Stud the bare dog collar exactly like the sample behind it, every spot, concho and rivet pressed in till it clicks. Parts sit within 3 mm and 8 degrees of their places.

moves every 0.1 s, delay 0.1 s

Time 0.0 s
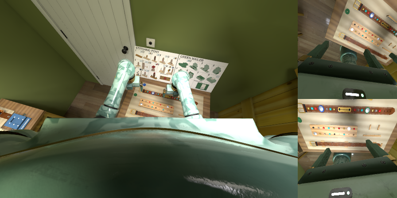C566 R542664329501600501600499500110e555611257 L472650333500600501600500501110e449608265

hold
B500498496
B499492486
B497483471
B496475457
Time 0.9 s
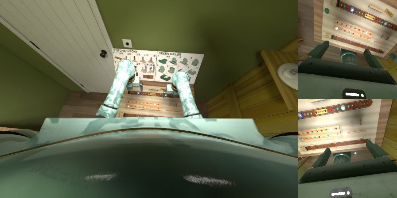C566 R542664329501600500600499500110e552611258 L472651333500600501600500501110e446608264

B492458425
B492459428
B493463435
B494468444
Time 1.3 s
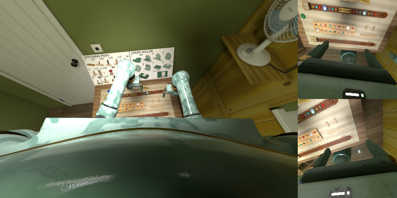C566 R542664329500600501600500500110e552611258 L472650333500600501600500501110e446608264

B496474455
B497482469
B499490482
hold
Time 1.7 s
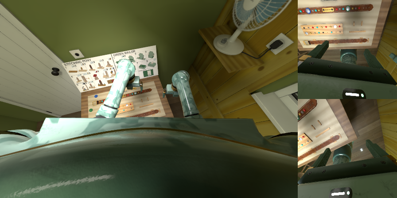C566 R542664329500600501600500500110e554611257 L472650333500600501600500501110e448608265

hold
hold
hold
hold
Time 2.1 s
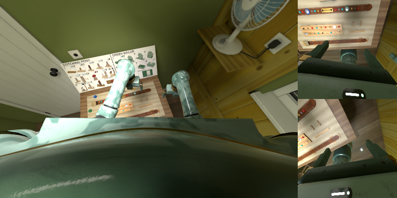C566 R543664329501600501600499500110e556611257 L472651333500600501600500501110e450608265

hold
hold
hold
hold
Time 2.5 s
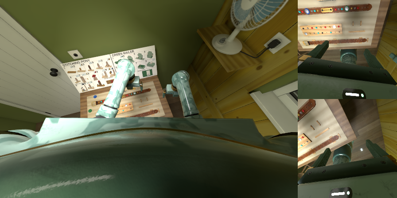C566 R542664329501600501600499500110e555611257 L472650333500600501600500501110e449608265

R500499500 L500499500
Re497507500 Le504507500
Re495511499 Le507511500
R500500499 L500500499
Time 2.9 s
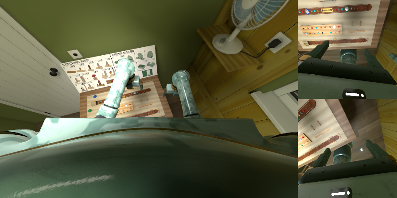C566 R542662329500600501600500500110e555610257 L472649333500600501600500501110e450607265

hold
hold
hold
hold
Re507503502
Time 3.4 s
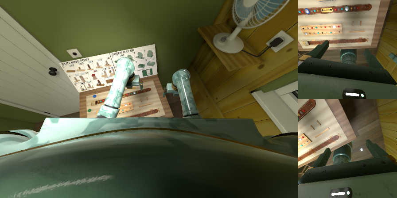C566 R542661329500600501600500500110e554611257 L472647333500600501600500501110e451608265

Re522503505
Re534500509
Re539496512
R501500500e539493514
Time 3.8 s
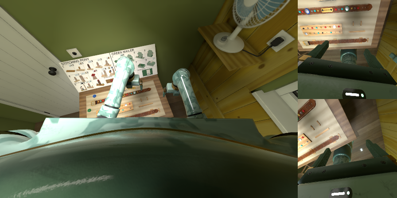C566 R542660329501600501600499500110e566610260 L472647333500600501600500501110e452608265

Re538490516
Re536487518
Re535485519
Re533482521
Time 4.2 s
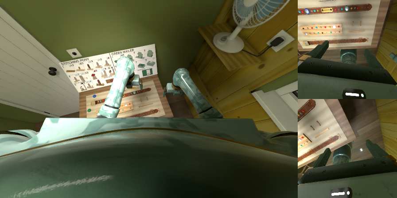C566 R542661329501600501600499500110e581605267 L472647333500600501600500501110e451608265

Re529480522
Re526477523
Re523476523
Re519475523 L499500500500500500480
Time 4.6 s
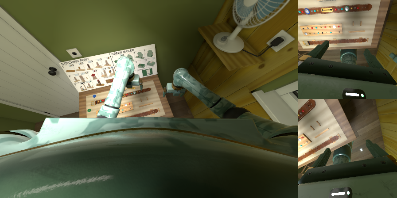C566 R542661329501600501600499500110e592596277 L472647333500600501600500501110e451608265

R503491500e516479518 L498495505
R506479502e515484510 L495488512
R509467504 L493481520
R512458505 L491476526
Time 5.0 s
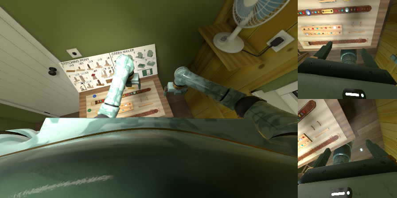C566 R543657329501600501600499500110e597590282 L471645336500600501600500501090e452607267

R514454505 L490474529
R514452506499500500500 L490473529
R514452506 L490473528
R514450506 L489472529
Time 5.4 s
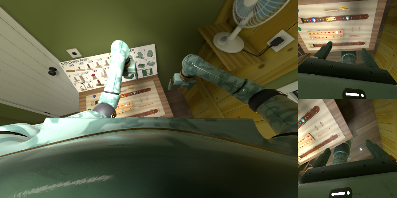C566 R549638331500600501600500500110e605581285 L467634347500600500600500501090e455600278

R513451506 L489473529
R513452506 L489473529e494476530
R514452506 L490476526500500501500e492476527
R514452506 L491480521e493479521
